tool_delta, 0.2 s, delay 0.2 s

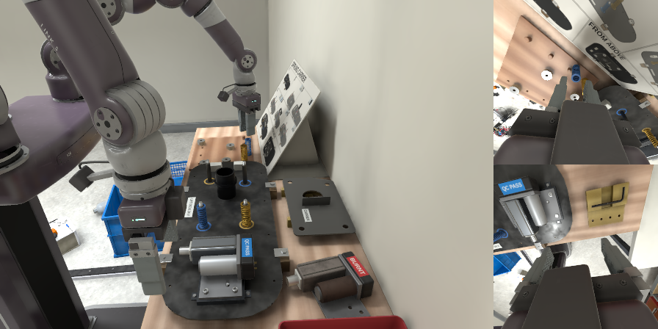R -141 351 363, 0 100 -1, 3 -1 -100, 94. L -18 428 1013, 0 100 -1, 51 0 -86, 34. Base. Camera 497, -2 48 88, 100 5 0

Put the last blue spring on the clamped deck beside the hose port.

R500500500 L500501503500500499500 B500500500
